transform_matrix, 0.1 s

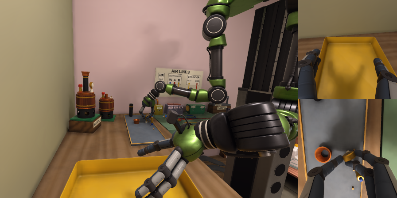R 393 -405 54, 2 -21 -98, -99 -10 0, 13, tips 0 -18 144, 12 25 147, -12 0 143. L 565 268 149, 81 -12 -58, -16 -99 -3, 126, tips 0 75 145, 12 -74 147, -12 -74 147. Base. Camera 640 551 361, -25 -95 -18, -97 25 6
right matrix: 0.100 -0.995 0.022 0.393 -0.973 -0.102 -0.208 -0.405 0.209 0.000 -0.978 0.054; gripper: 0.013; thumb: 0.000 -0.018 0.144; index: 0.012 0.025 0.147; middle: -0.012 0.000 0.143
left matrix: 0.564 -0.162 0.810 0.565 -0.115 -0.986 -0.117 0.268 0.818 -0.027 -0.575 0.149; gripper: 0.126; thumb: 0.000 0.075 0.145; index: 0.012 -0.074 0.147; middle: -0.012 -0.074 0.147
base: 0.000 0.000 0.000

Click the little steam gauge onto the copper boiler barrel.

right matrix: 0.100 -0.995 0.022 0.392 -0.973 -0.102 -0.208 -0.406 0.209 0.000 -0.978 0.055; gripper: 0.000; thumb: 0.000 -0.009 0.141; index: 0.012 0.010 0.143
